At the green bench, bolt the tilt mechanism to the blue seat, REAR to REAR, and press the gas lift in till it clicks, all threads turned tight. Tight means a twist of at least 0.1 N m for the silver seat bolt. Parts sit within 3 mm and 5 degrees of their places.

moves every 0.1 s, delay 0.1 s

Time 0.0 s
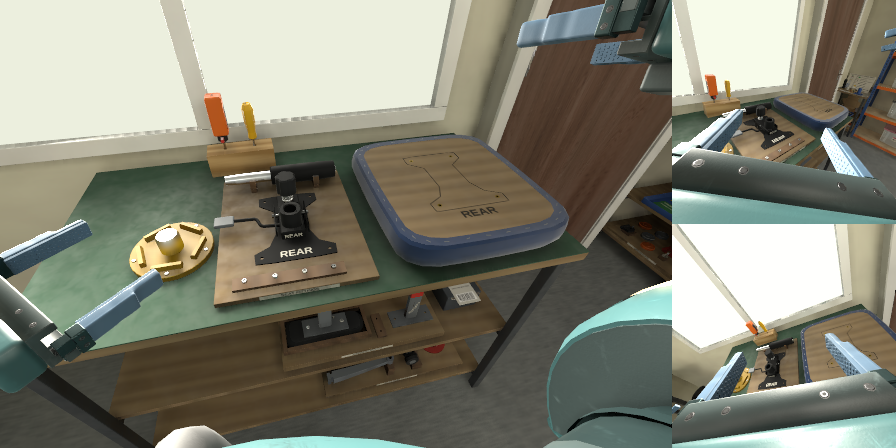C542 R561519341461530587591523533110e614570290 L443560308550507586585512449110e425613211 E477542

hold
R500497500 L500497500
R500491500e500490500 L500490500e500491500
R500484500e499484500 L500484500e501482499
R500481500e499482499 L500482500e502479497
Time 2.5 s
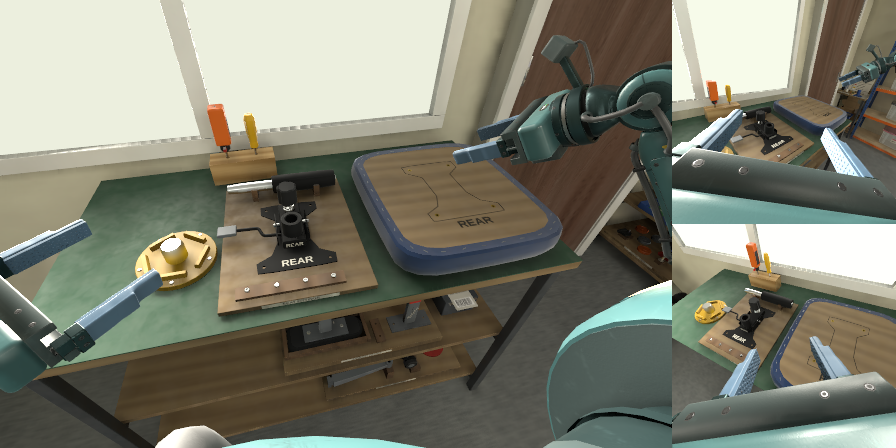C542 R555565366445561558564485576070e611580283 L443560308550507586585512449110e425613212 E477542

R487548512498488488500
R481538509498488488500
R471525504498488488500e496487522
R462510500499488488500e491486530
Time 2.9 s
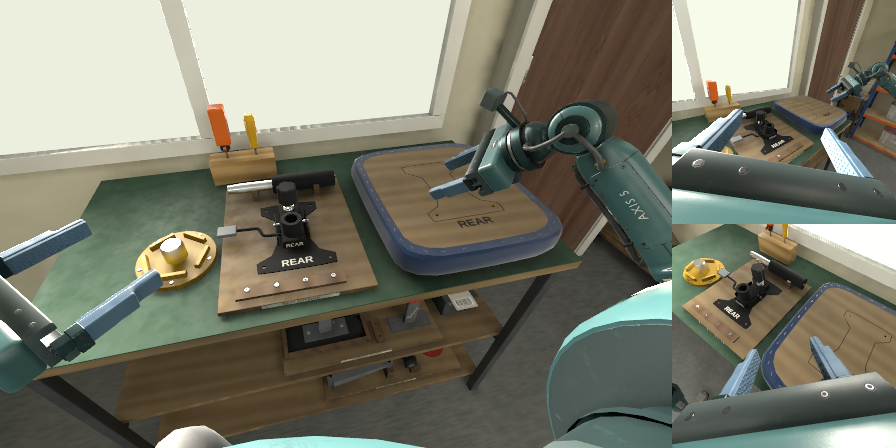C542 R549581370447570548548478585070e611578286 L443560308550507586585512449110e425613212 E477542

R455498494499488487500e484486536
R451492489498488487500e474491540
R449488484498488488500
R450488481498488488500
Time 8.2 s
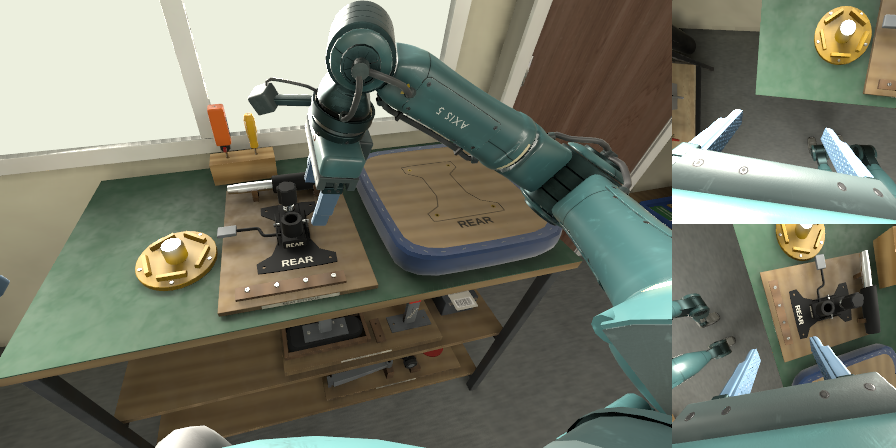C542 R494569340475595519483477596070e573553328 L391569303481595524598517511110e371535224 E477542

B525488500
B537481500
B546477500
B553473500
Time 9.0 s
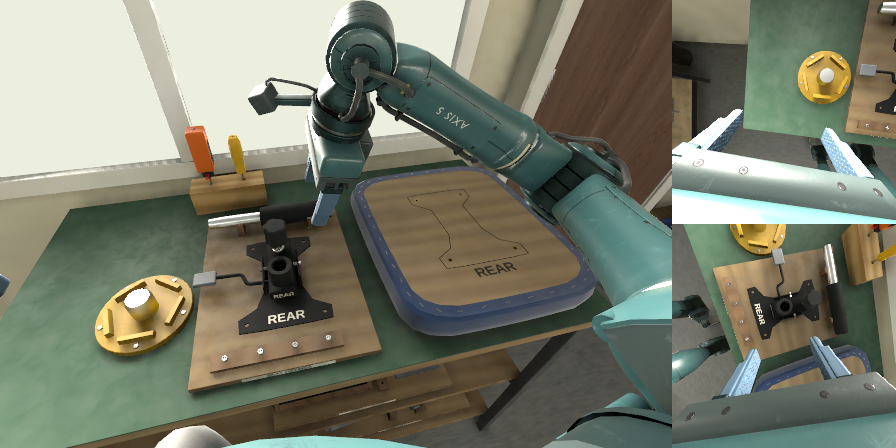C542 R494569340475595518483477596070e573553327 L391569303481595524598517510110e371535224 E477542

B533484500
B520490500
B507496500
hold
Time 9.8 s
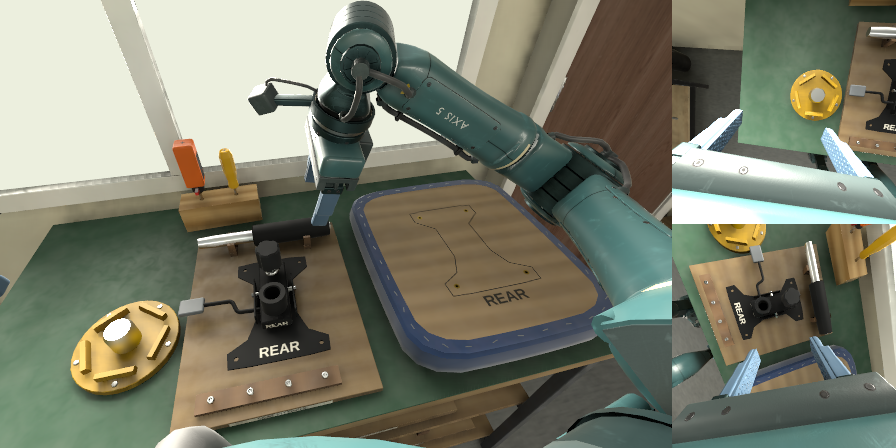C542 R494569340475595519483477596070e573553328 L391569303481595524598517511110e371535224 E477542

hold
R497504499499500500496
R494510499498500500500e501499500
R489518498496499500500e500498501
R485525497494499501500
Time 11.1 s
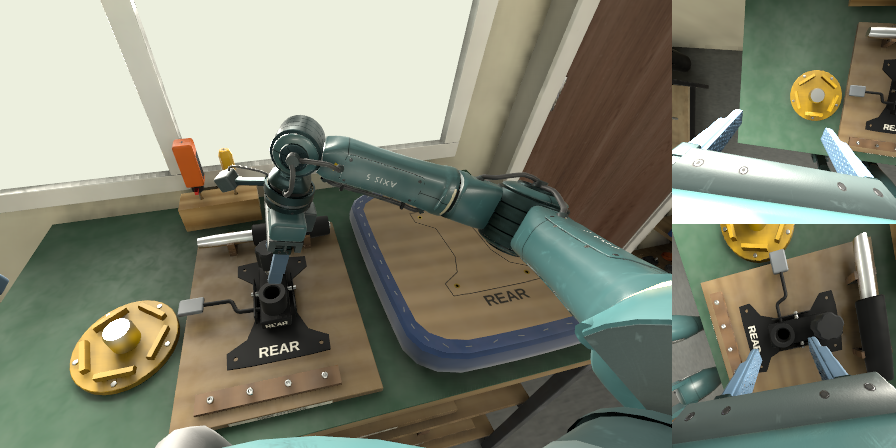C542 R475600336473596495480500598066e562565326 L391568303481595524598517511110e371535224 E477542

R491512499
R495508500
hold
hold
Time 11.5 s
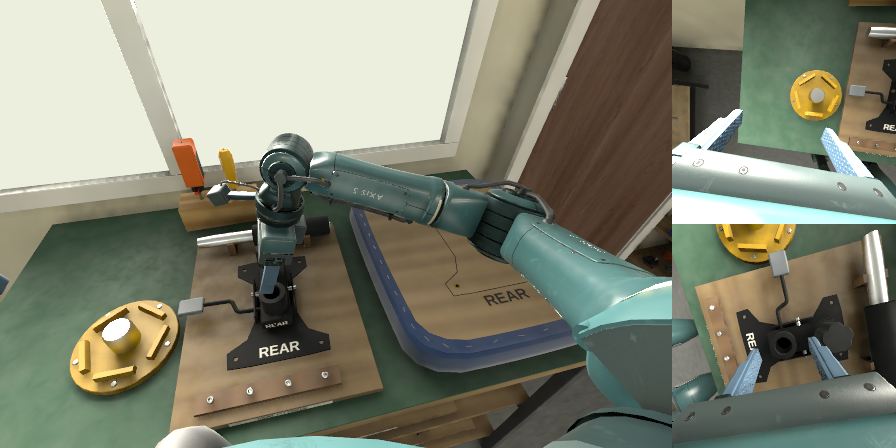C542 R471605336473596494480500598066e559568326 L391568303481595524598517511110e371535224 E477542

hold
hold
R500500500
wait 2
R500502499
R500506498
R501511498
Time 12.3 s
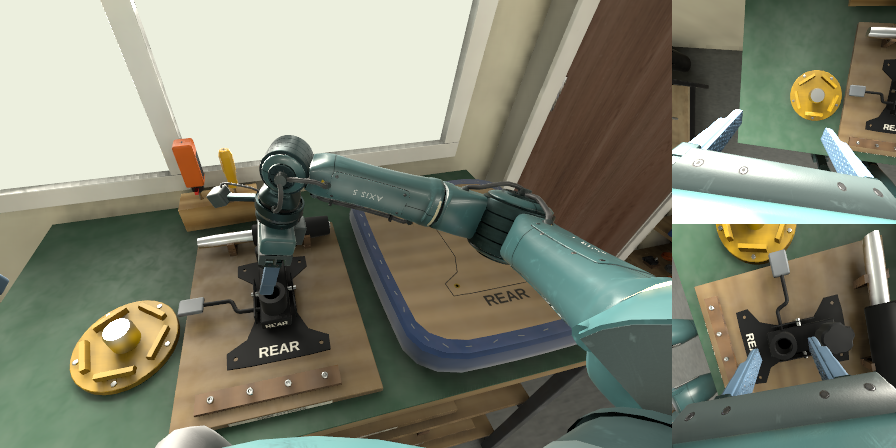C542 R471606335473596495480500598066e559568326 L391569303481595524598517511110e371535224 E477542

R501516498
R501522498
R500525498
R500525499
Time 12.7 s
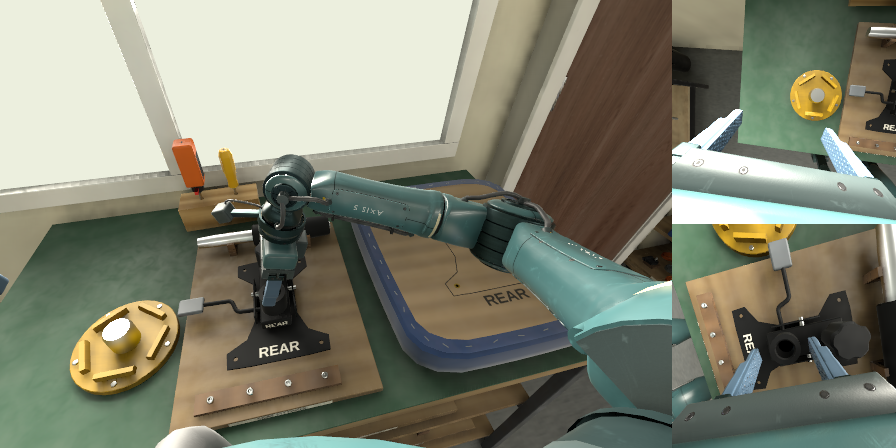C542 R472615334473596494480500598066e560572324 L391568303481595524598517511110e371535224 E477542

R500524500
R500520500
R500515500
R500509500
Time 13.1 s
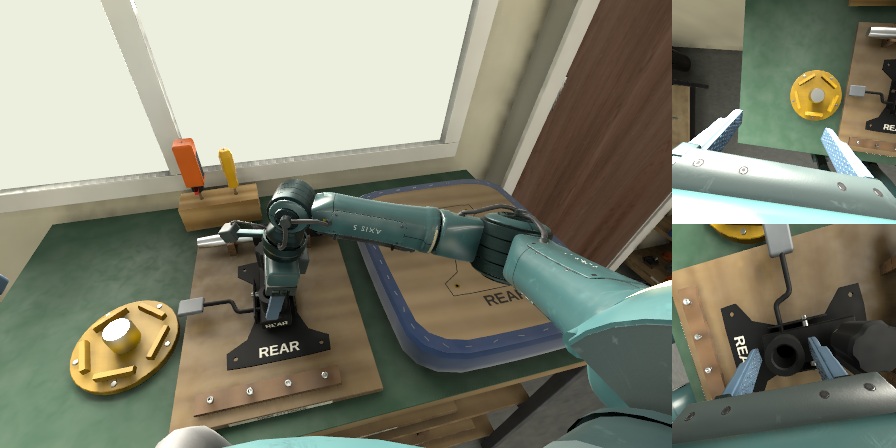C542 R472623334473596494480500598066e560575322 L391568303481595524598517511110e371535224 E477542

R500505500
R500502500
hold
R500500500500500500460
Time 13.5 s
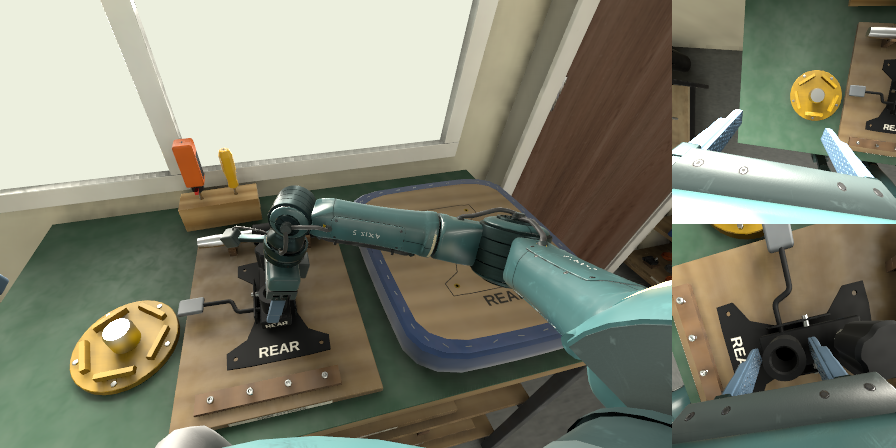C542 R472625334473596495480500598066e560576322 L391569303481595524598517511110e371535224 E477542

R500500500500500500460
R500500500500500500460
R500500500500500500460
R500500499500500500460
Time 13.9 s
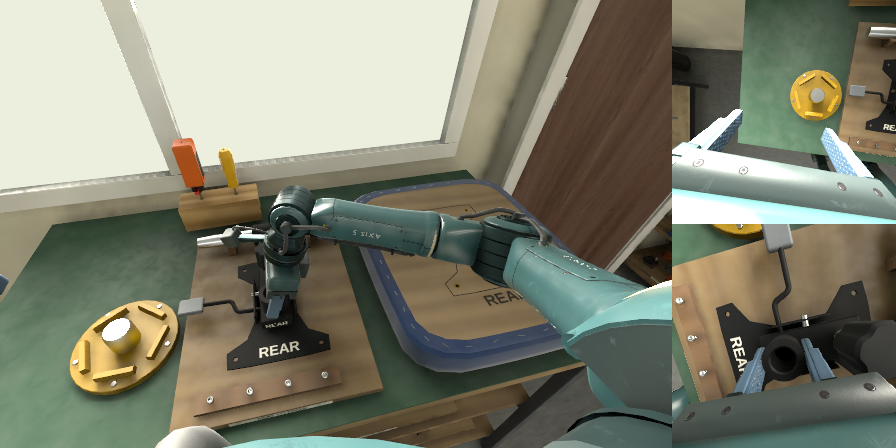C542 R472625334473596494480500598048e560575322 L391569303481595524598517511110e371535224 E477542

R500500499500500500490
R500500499501499500490
R500500499501499500490
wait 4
R500497499
R500492499
R501484499
R501474500
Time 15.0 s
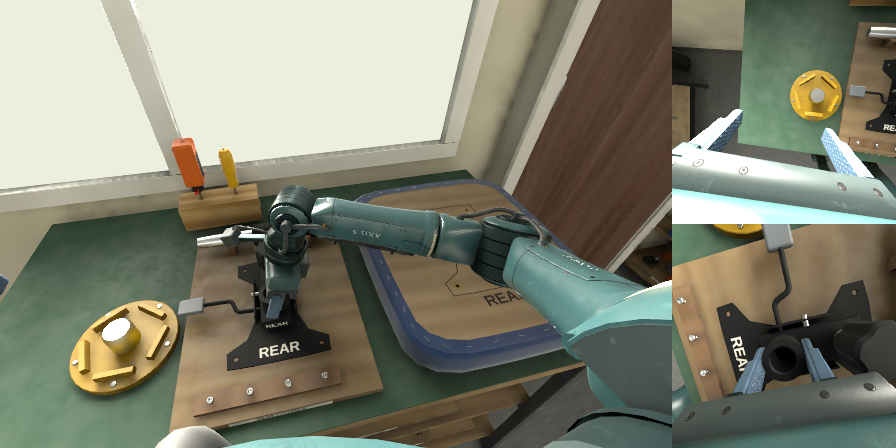C542 R472624334474596493480501598048e560575322 L391569303481595524598517511110e371535224 E477542

R504466504
R512460505
R523458508
R532461509
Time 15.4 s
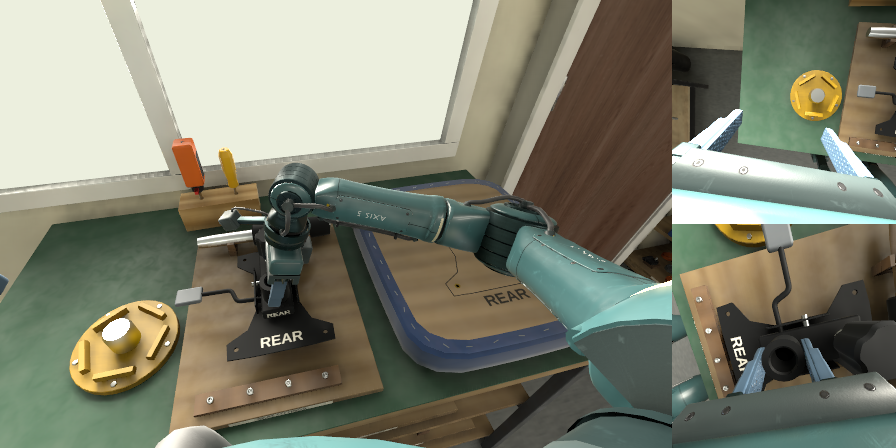C542 R474614334474596493479502598048e562571324 L391569303481595524598517511110e371535224 E477542

R540470511
R544478513
R549487515
R552493515
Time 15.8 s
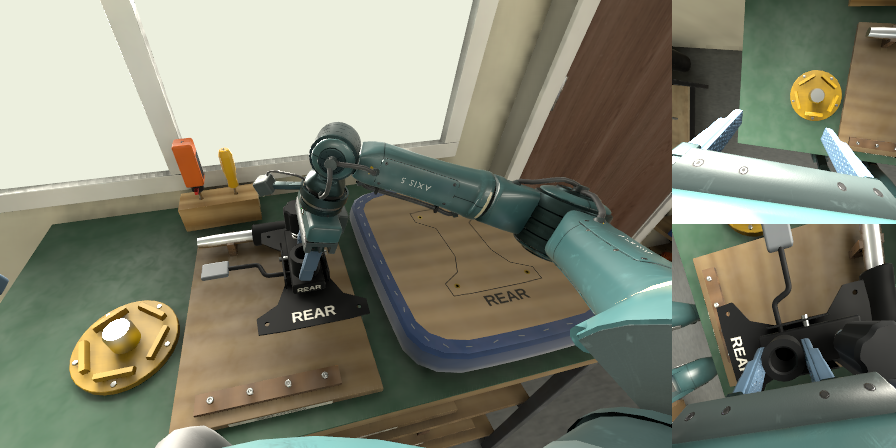C542 R490602339474596493479501598048e575565323 L391569303481595524598517510110e371535224 E477542

R554496515
R554496515
R554496516
R554497515
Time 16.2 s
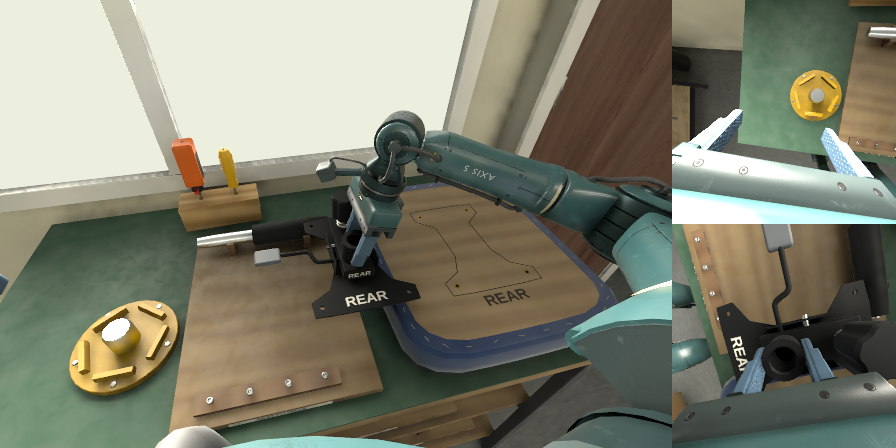C542 R512601345473596493479501598048e593560316 L391569303481595524598517510110e371535224 E477542

R554497516
R553497515501500500500
R554496515
R554496515
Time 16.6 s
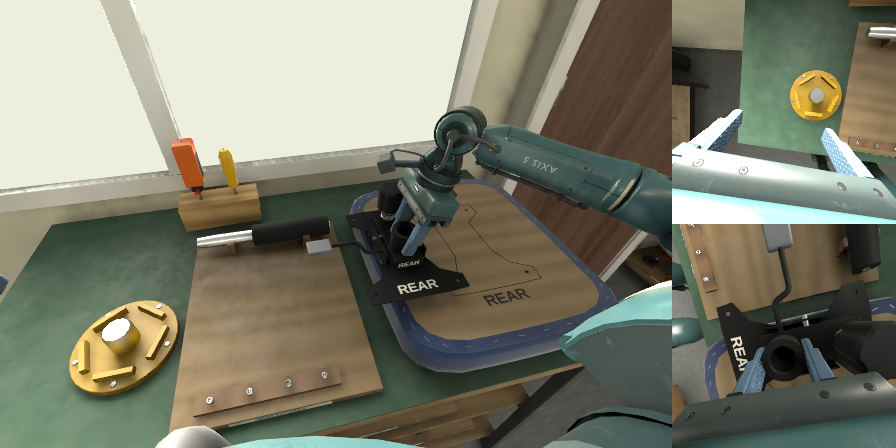C542 R537602352473596492479502598048e609553305 L391569303481595524598517510110e371535224 E477542

R554497515
R552498515
R546500513502500500500
R538502511
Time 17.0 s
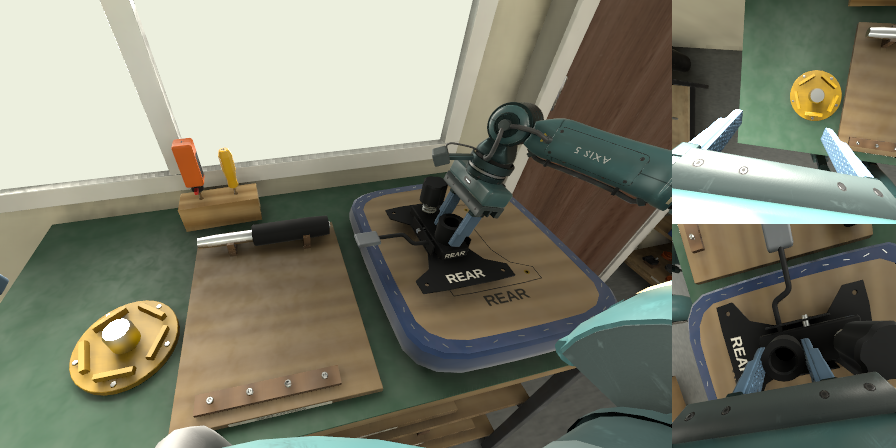C542 R559602358473596492479502598048e615548299 L391568303481595524598517511110e370535224 E477542

R529505508
R521505506
R512503504
R507501502
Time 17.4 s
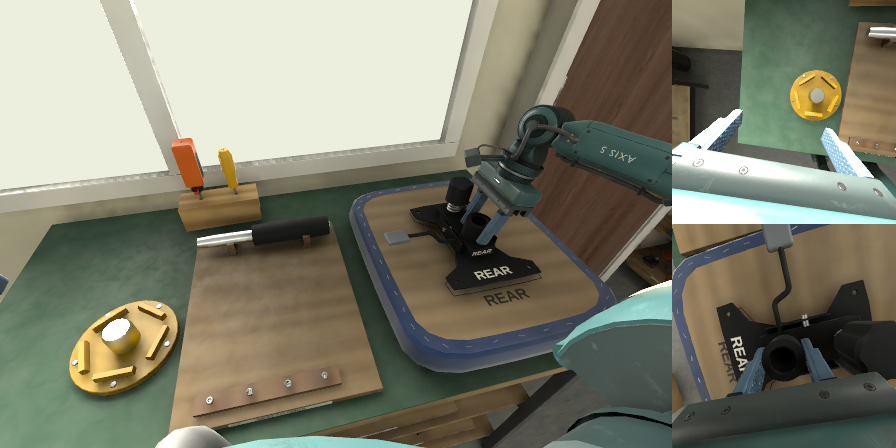C542 R570606362474596493479502598048e616548297 L391568303481595524598517511110e370535224 E477542

hold
hold
R500495500502500501500
hold
R500495500503500501500
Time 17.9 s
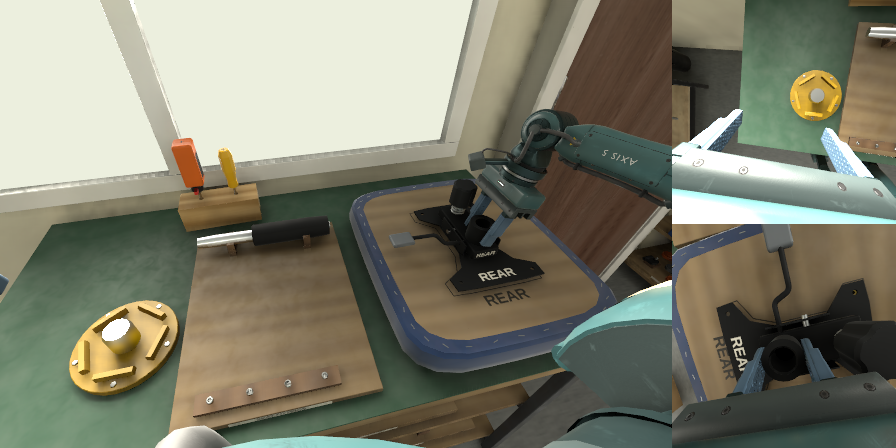C542 R572607362474596493479501598048e617548297 L391568303481595524598517511110e370535224 E477542

hold
R500495500502500501500
hold
hold
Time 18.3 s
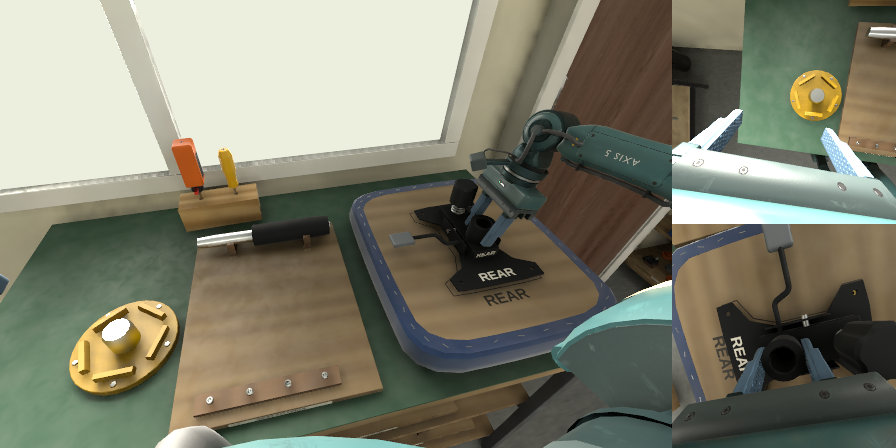C542 R572607362473596494478500598048e617547296 L391568303481595524598517510110e370535224 E477542

hold
hold
R499494500
hold
R499494500
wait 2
R500496500
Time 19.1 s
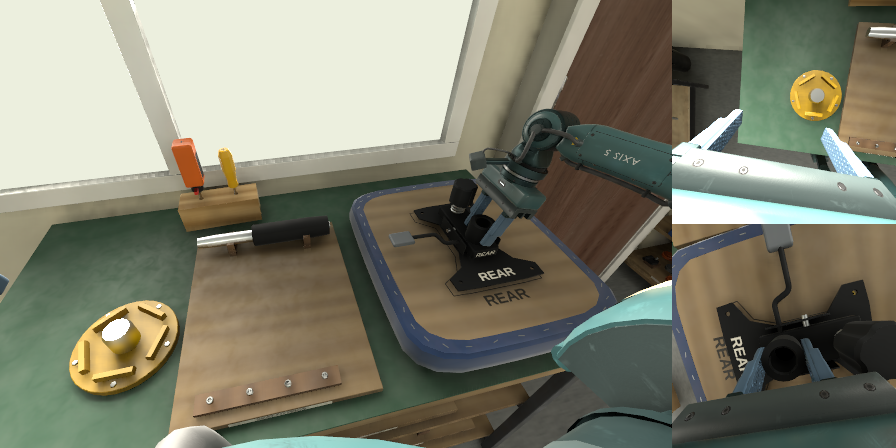C542 R572607362473596494478500598048e617547296 L391569303481595524598517510110e370535224 E477542

R500497501
R499499501
R499500502
R499500502
R500500503
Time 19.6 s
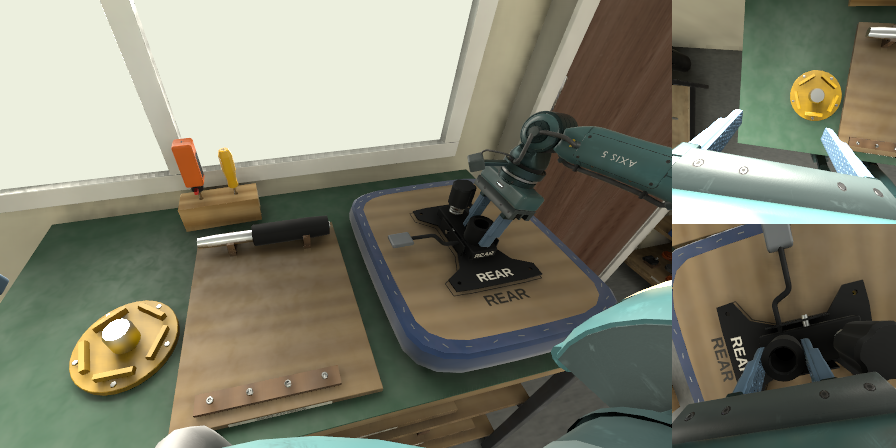C542 R571608362473596494479500598048e616548297 L391569303481595524598517511110e370535224 E477542

R500500502
R500501501
R500501500
R500500500
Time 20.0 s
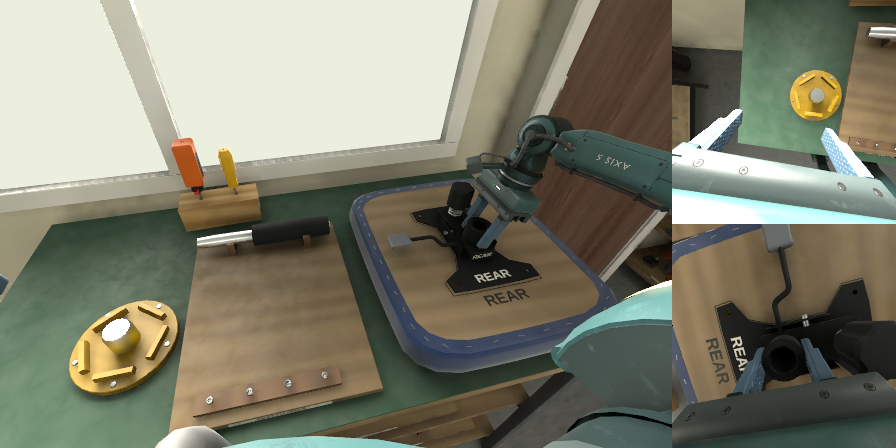C542 R571610363473596494479500598048e616549298 L391569303481595524598517511110e371535224 E477542

R500496500
R500496499
hold
hold
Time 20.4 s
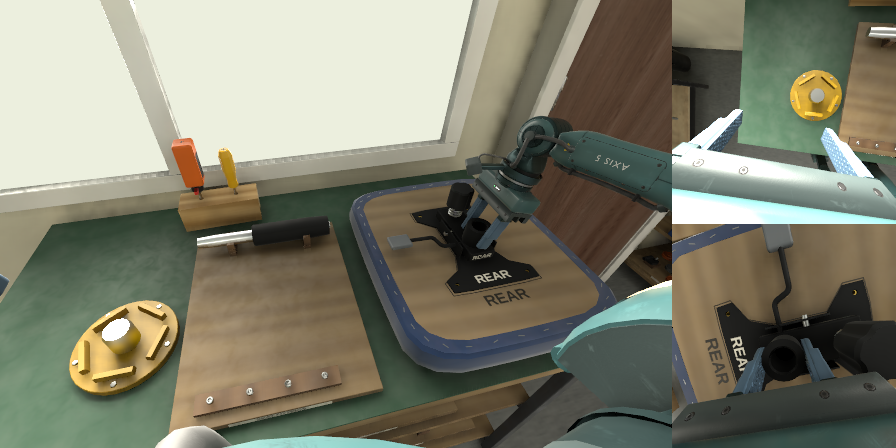C542 R571610363473596494479500598048e616549297 L391569303481595524598517511110e370535223 E477542

hold
hold
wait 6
R499499500501500500518
hold
